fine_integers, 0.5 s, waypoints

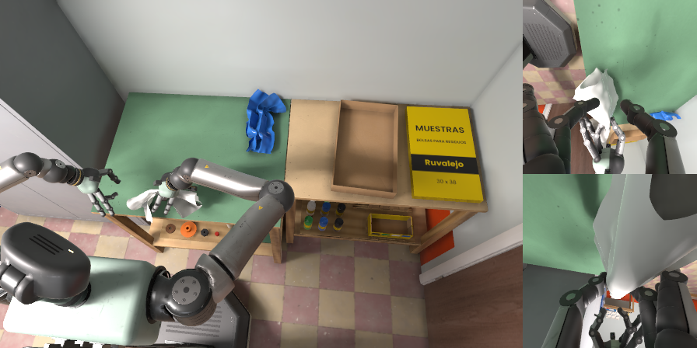R 473 40 936, 11 59 -80, -98 -9 -20, 0, tips 0 -8 146, 23 84 143, 0 10 148, -23 78 145. L 457 203 972, 16 -42 -89, 98 0 18, 30, tips 0 25 145, 23 -102 129, 0 -23 146, -23 -100 132. Base. Camera 1 -467 2150, 42 10 -90, 10 -99 -6
47327,3984,93648,-19455,16566,4248,0,0,-764,14647,2303,8367,14331,0,986,14809,-2303,7759,14543,45674,20323,97247,19445,18688,-2480,2961,0,2455,14473,2303,-10235,12929,0,-2276,14625,-2303,-9992,13157,0,0,0

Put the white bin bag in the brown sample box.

52145,386,100040,-25470,13366,3604,0,0,153,14235,2303,8844,14003,0,-500,14190,-2303,7754,14548,45687,20370,97237,19445,18685,-2481,2983,0,2486,14483,2303,-10246,12922,0,-2261,14633,-2303,-10340,12814,-4,6,0
